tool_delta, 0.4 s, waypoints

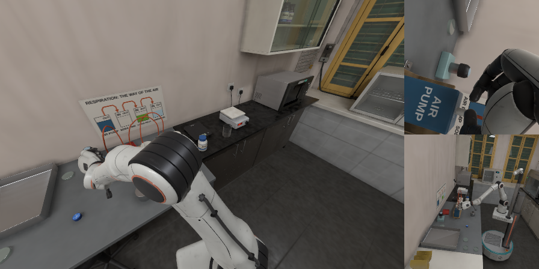R -520 558 504, -7 46 89, -100 -4 -6, 6, tips 23 46 154, 26 83 156, 9 63 90, -15 61 80, -31 59 73. Base. Camera 719, 0 62 79, 100 0 0

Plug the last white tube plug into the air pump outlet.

R495490426500499500508t502496500i499508500m500498514r500499510l500498509 B500500500
